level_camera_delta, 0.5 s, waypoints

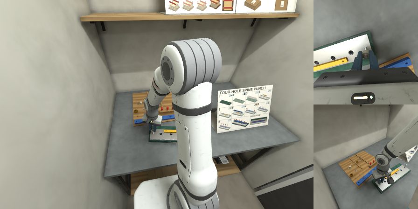R -25 612 436, 1 100 -1, -97 1 25, 17. Base. Camera 692, 0 67 74, 100 0 0

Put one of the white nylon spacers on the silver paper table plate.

R500510500500500500490 B500500500
